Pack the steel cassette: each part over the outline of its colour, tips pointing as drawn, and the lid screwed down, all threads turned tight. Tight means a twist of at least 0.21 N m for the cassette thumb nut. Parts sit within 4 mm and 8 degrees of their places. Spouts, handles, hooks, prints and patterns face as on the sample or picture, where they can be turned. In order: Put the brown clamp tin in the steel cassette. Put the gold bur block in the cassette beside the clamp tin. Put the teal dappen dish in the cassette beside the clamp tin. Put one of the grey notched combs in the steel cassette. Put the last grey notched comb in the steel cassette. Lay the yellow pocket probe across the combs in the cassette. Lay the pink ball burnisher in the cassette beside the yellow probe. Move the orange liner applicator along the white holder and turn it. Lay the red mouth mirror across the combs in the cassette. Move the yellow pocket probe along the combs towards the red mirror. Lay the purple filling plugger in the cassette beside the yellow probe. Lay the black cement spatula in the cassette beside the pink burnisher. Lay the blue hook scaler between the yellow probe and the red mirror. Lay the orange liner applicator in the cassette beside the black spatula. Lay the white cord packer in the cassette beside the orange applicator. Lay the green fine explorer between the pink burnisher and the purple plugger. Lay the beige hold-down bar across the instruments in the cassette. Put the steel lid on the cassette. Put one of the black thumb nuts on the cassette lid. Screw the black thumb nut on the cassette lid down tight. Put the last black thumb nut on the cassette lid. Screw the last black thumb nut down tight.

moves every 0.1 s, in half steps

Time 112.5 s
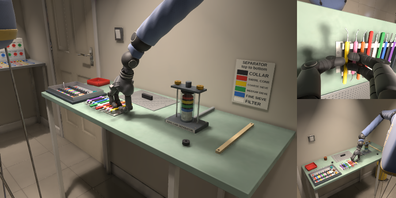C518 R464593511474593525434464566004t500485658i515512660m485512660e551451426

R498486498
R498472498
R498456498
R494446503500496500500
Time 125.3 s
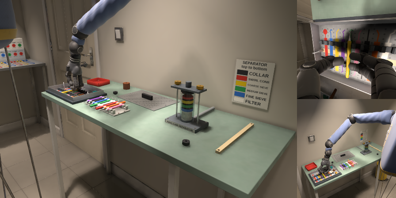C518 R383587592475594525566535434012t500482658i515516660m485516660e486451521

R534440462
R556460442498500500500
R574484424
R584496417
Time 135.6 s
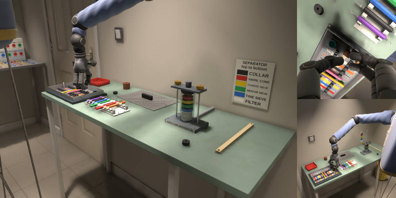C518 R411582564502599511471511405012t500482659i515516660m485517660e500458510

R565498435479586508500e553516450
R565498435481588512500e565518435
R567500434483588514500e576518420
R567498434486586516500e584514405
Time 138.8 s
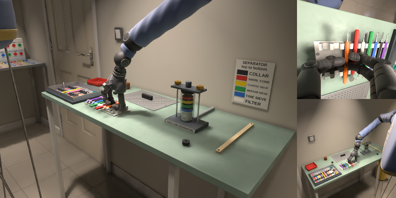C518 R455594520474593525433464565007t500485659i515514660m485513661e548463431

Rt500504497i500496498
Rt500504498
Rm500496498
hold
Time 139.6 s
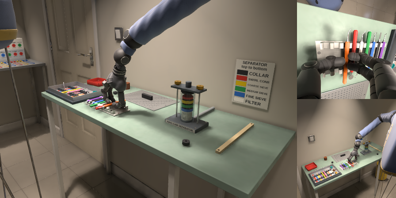C518 R456591519476594524433466566005t500485658i515513659m485512660e548462430

R507468489480500480500
R510476485471500469500
R518486480462500462500
R520496480457500456500
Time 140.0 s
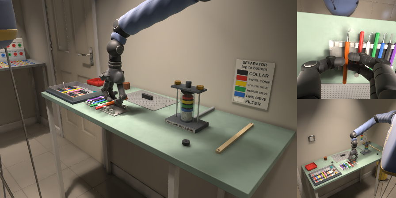C518 R460587515497600502429496570005t500485658i515513659m485512660e543463447

R520506478457500454500e426528651
R514514480464498462500e427502643
R510518485473498471500e437476623
R509516491484500482500e457472583
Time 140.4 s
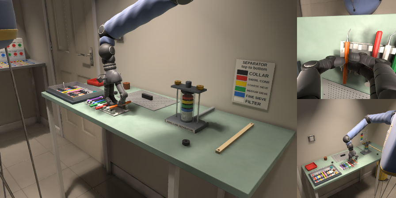C518 R463591511520596480431528567005t500485658i515513659m485512660e530463474

R504514496e476484543
R500514496e486490524
R500514498e490492517
hold
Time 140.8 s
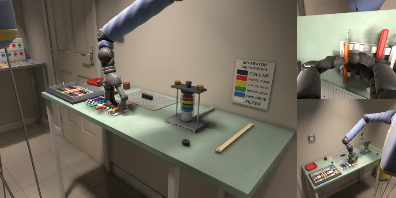C518 R464594511522595479432530567005t500485658i515512659m485512659e526460481

hold
R496500498
hold
Rt500503499m500498499
Rt500501500i500499500m500499500
Rt500499500i500501500m500501500
Rt500498500i500502500m500502500
Ri500503500m500502500
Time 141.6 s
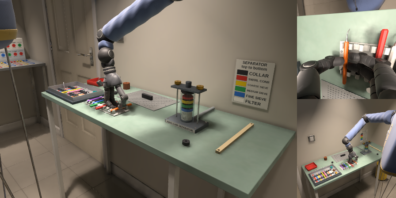C518 R464594511522595479432530567008t500483658i515513659m485513659e526460482

Rt500499500i500502500m500502500
Rt500498500i500503500m500503500
R500498498509500507500t500497500e523484473
R500496496518500518500
R501494494527500527500
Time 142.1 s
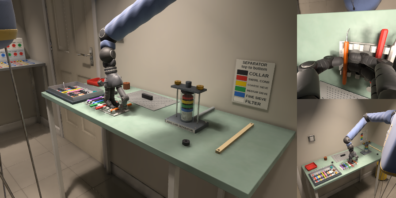C518 R464594511516597485430522568013t500480658i515516659m485516659e530457476

R501494494532500533500t500500501i500501500m500502500
R502494496534500535500t500501501i500501501
R502494496534502537500i500501501
R502494498536502536500m500501501e556476345
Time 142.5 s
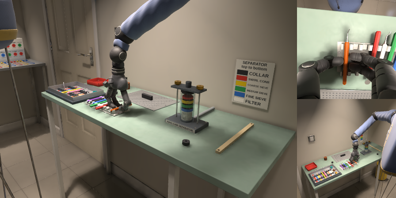C518 R464594511496600504428494570015t500480658i515517660m485517659e545454447

R502494498534500533500i500501500
R502494500527500527500t500503500i500497500m500497500
R502496498516500516500t500505500i500495500m500495500
R500496500509500507500m500495500
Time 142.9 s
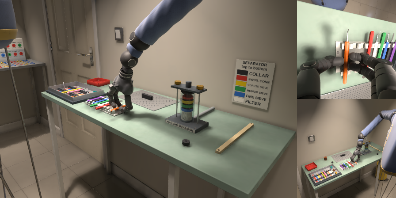C518 R464593511475594524433466566010t500483658i515515660m485516660e551451428

R498496500t500504500i500495500m500495500
Rt500498500i500495500m500495500
Rt500499499i500499499m500500499
Rt500502498i500499498m500499498
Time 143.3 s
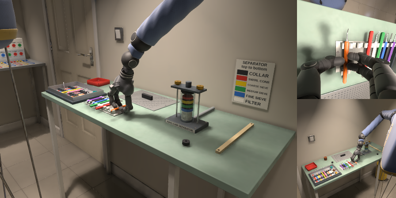C518 R464593511474593525433464565006t500483659i515511660m485512660e551451426

Rt500505497i500499498m500499498
R498498498498500498500t500505498i500498499m500498499
R496496498489500491500i500497499m500497499
R494496501480500480500
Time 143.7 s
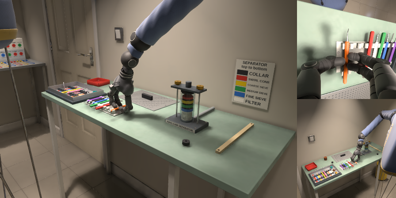C518 R464593511476595522432468566004t500485658i515512660m485512659e551451429

R494496503473500471500t500504498
R494496503466500465500
R494496503464500464500
R494498505464498462500
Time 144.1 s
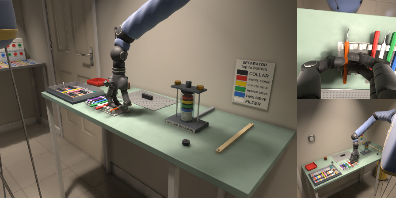C518 R464593511498600501429498570004t500485658i515512660m485512659e542455453

R494500503464498462500
R494500503468500465500e415516642
R496500500473500471500e419498625
R498500500482500480500t500502500i500499500m500499500
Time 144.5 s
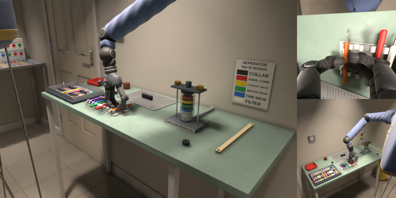C518 R464594511520596479431529567004t500485658i515511660m485511659e526457482

Rt500499500i500501500m500501500
Rt500498500i500502500m500502500
Rt500497500i500503500m500503500
Rt500498500
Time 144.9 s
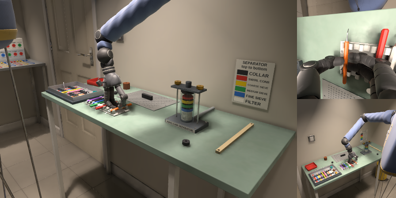C518 R464594511524594476433534566008t500483658i515513660m485513659e523457486

R496498500500500500500t500498500i500502500m500502500
R498498498509500507500i500503500m500504500e522482478
R498496496518500518500i500504500
R499496494525500528500i500504500m500504501
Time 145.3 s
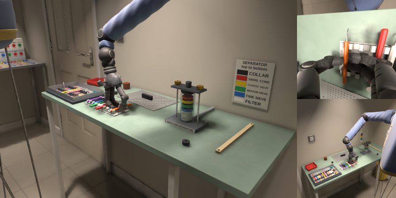C518 R464594511518597482431526568013t500481658i515516660m485516659e528455481

R501496494532500533500e582482367
R503496494534500535500
R502494496536500536500
R502494496536502536500
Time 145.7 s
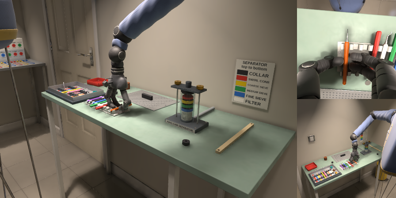C518 R464594511495600505428493569015t500481658i515518660m485518660e544451452

R502494496534502535500
R502496498529500529500t500501500
R502496498520500520500t500506500i500496500m500496500
R502496498511500511500
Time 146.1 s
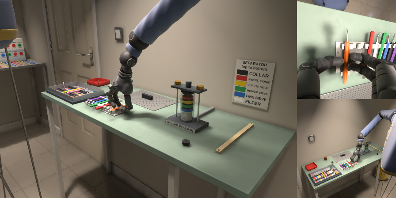C518 R464594511477595522432468566014t500481658i515518660m485518660e551450430

R498496500i500496500m500496500
Rt500498500i500496500m500496500
Rt500497500i500496500m500496500
Ri500496500m500495500
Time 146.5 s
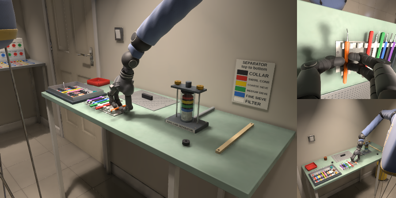C518 R464593511474593525433464565007t500483658i515512660m485512660e551450427

Ri500496500m500501500
Rt500501500i500501500m500501500
Rt500503499i500500499m500499500
Rt500505498i500499499m500497499
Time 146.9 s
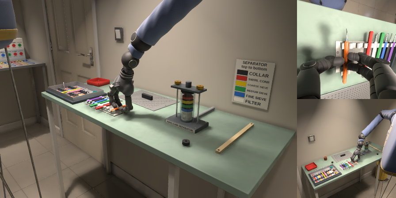C518 R464593511474593525433464565006t500483658i515511660m485512660e551450427

Ri500497498m500496498
Rt500504498
R498498498493500493500t500504498i500496498m500496498
R496496498484500484500i500496499
